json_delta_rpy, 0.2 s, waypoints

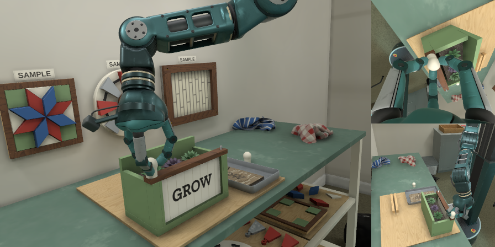R 411 424 173, 16 -23 -96, 57 -77 28, 22, tips 0 -20 153, 19 11 152, -14 8 151. Base. Camera -13 751 361, 68 -70 -21, -72 -69 -7

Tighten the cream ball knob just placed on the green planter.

{"arm": {"position": {"x": 2.0, "y": 0.3, "z": -1.2}, "rotation": {"roll": 0.4, "pitch": -0.3, "yaw": -28.0}, "grip": 0.05, "thumb": {"thumb_x": 0.0, "thumb_y": 13.8, "thumb_z": -6.9}, "index": {"index_x": -17.5, "index_y": -9.5, "index_z": -9.1}, "middle": {"middle_x": 10.0, "middle_y": -7.0, "middle_z": -5.0}}}
